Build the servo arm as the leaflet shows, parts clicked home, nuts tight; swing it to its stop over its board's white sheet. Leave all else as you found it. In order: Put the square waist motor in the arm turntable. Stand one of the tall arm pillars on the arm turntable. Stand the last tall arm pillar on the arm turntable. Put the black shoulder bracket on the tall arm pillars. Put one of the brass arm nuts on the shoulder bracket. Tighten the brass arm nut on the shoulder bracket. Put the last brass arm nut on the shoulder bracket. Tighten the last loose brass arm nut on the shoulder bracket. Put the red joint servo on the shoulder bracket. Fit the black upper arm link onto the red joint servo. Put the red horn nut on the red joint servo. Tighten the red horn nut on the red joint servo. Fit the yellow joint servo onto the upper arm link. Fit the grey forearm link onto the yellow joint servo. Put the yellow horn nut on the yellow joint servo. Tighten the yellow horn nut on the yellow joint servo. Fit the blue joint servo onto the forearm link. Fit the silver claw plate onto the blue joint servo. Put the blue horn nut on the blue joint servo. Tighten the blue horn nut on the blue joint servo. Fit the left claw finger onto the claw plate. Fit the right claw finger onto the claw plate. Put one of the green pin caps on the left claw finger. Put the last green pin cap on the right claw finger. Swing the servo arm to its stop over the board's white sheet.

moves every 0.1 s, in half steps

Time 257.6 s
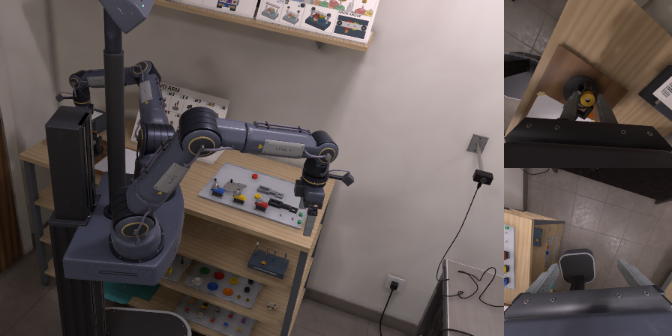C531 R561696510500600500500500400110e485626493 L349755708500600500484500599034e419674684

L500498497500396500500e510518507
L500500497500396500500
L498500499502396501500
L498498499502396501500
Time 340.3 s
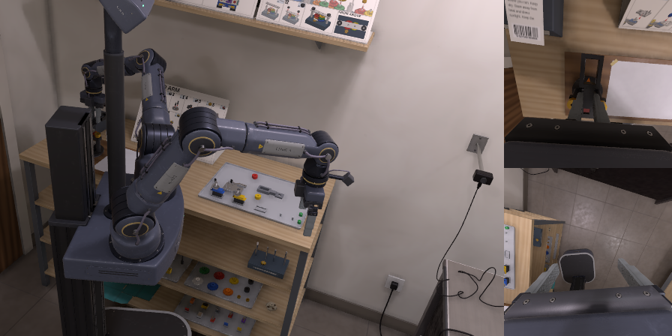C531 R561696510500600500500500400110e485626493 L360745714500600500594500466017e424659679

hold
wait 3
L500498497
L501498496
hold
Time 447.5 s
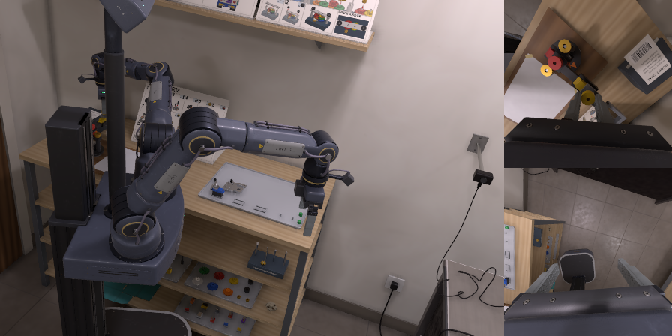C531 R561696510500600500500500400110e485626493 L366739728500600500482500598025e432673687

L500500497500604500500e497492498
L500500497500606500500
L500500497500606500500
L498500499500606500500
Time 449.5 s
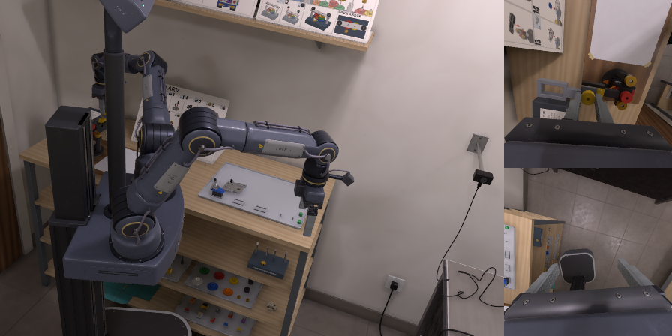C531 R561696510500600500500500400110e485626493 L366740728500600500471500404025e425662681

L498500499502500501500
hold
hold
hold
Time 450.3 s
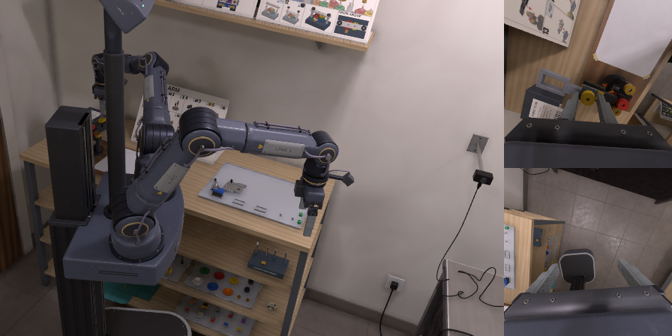C531 R561696510500600500500500400110e485626493 L366740728500600500502500400034e427663682

L497498498500394500500
L500500497500396500500
L500500497500398500500e510514510
L498498499501396498500
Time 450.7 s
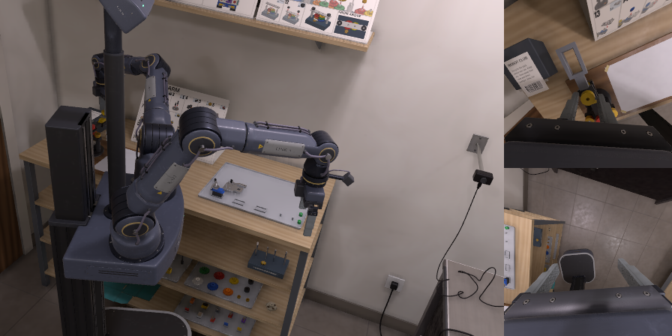C531 R561695510500600500500500400110e485626493 L366740728500600500565500424034e428665683

L498498499500396500500
L500500497500398500500
L500498497500396500500e510516507
L498498499500396500500
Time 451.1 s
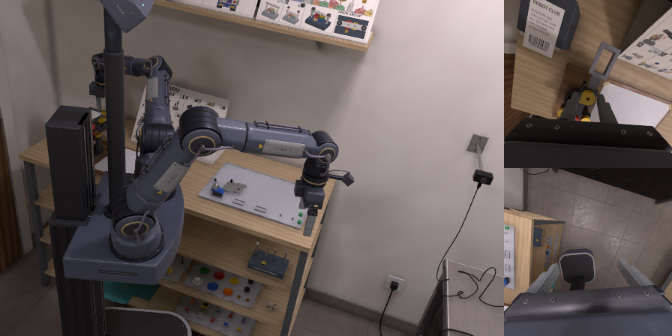C531 R561696510500600500500500400110e485626492 L366740728500600500600500493034e430668685

L498498499500396500500
L500498497500396500500
L500500497500396500500e506514505
L498500499500396500500
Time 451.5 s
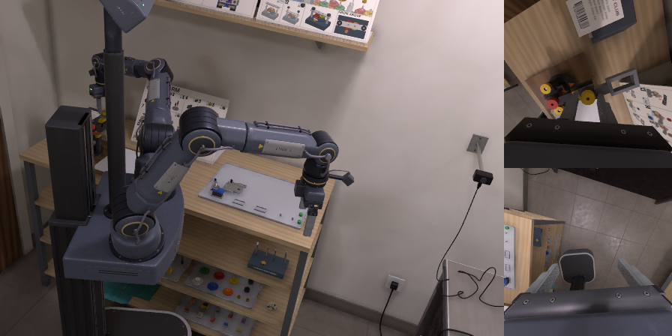C531 R561696510500600500500500400110e485626492 L366740728500600500576500565034e431671686

L498498499501396498500
L498498499502396501500e506512505
L498498496500394500500
L500500497500396500500
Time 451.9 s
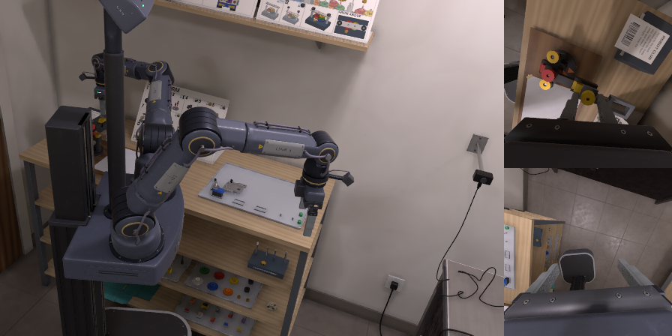C531 R561696510500600500500500400110e485626492 L366740728500600500496500600034e432673687

L498498499500398500500
L500500500500396500500e506516505
L498498499500394500500
L500500497500396500500
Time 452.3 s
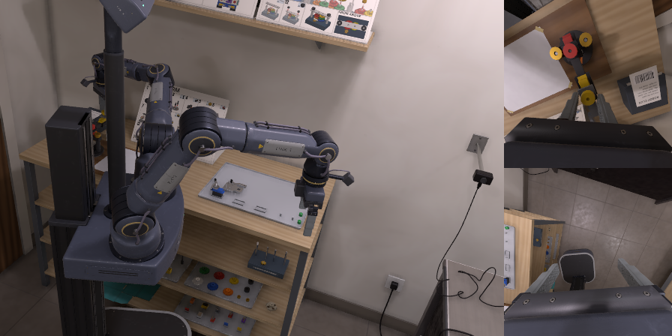C531 R561695510500600500500500400110e485626493 L366740728500600499434500576034e433676687

L498498496502396501500
L500498497502396501500e506512505
L498498499500394500500
L498500499500396500500
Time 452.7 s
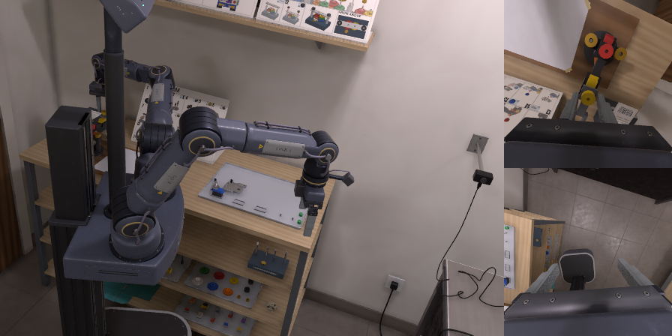C531 R561696510500600500500500400110e485626492 L366740728500600500400500498034e433678688

L498498499500402500500
L500498497500438500500
Le500508503
hold
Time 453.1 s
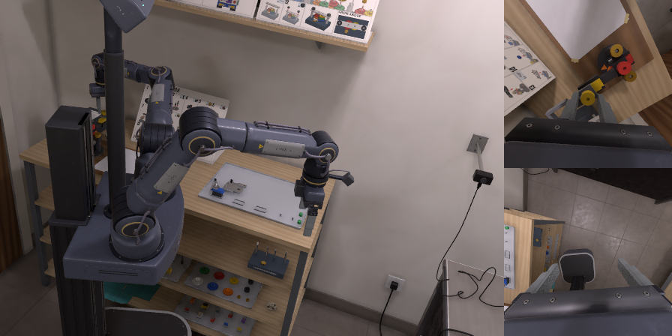C531 R561696510500600500500500400110e485626492 L366740728500600499412500452034e433678688

L498500499500500500480
hold
L498498499
hold
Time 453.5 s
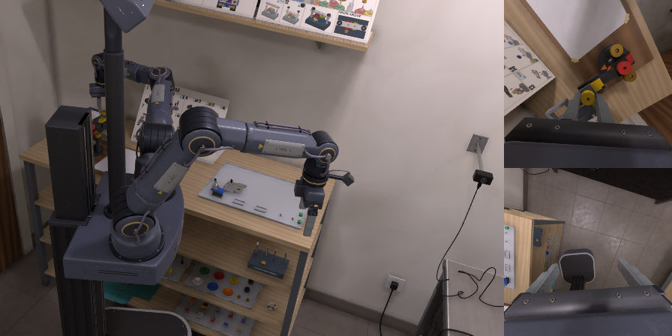C531 R561696510500600500500500400110e485626492 L366740728500600499412500452027e433679688

hold
hold
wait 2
L500498497501544498500
L500498497501588498500
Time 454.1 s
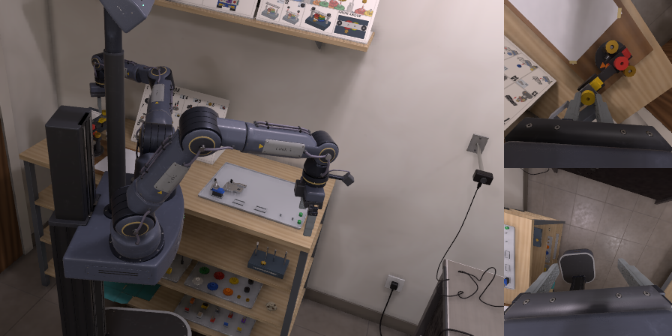C531 R561696510500600500500500400110e485626492 L366740728500600499407500464025e433678688

L500498497500604500500e500490497
L498498499500602500500
L498498499501604498500e500496497
L498498499501604498500
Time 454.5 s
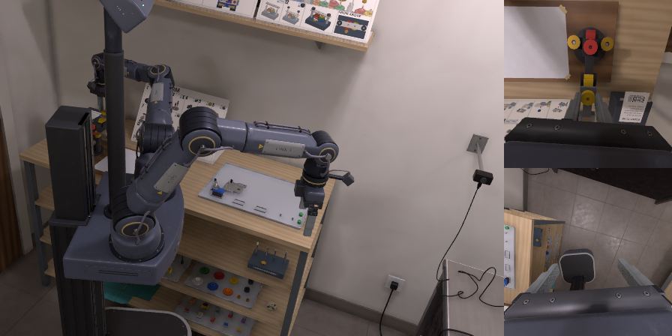C531 R561695510500600500500500400110e485626492 L366740728500600500413500549025e433676688

L500500497500602500500
L500498497500604500500
L498498499500604500500e497492498
L498498499500604500500
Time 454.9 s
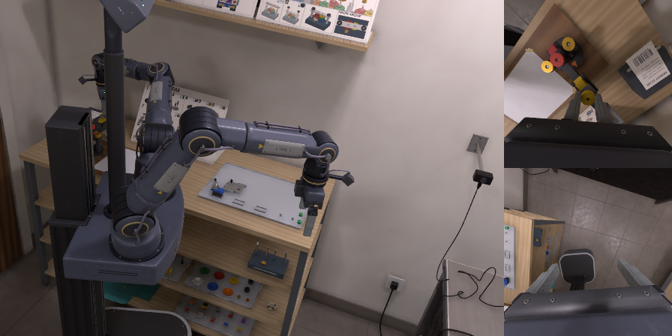C531 R561696510500600500500500400110e485626492 L366740728500600500473500596025e433674687

L500500497500602500500
L500498497501606498500e495492496
L498498499500604500500
L498500499500604500500
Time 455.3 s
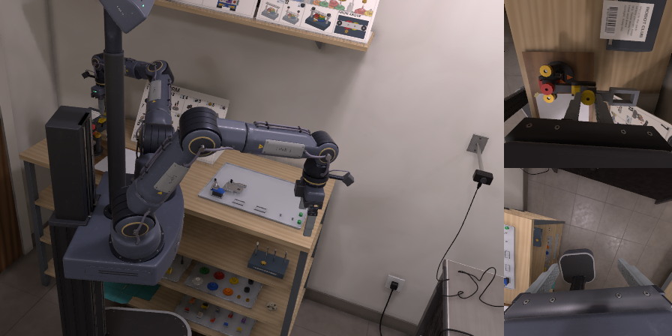C531 R561696510500600500500500400110e485626493 L366740728500600500549500587025e432672686

L498500499500602500500
L498498499500606500500
L498498499500606500500e495492496
L498500499500604500500
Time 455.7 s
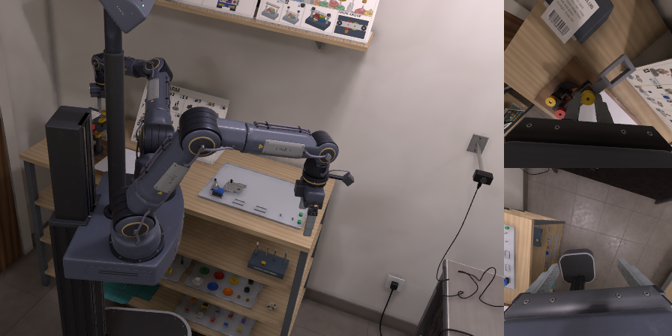C531 R561696510500600500500500400110e485626493 L366740728500600500596500528025e430669685

L500500497500604500500
L500498497500606500500
L498500499500604500500e495492496
L498500499500604500500
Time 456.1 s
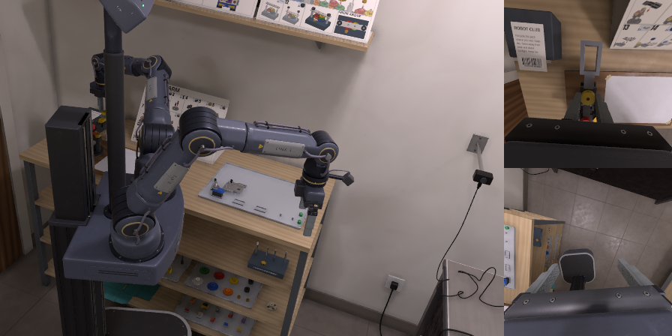C531 R561696510500600500500500400110e485626493 L366740728500600500587500451025e429667684

L498500499500604500500
L498500499500604500500
L498500499501604498500e498492493
L500500497501606498500
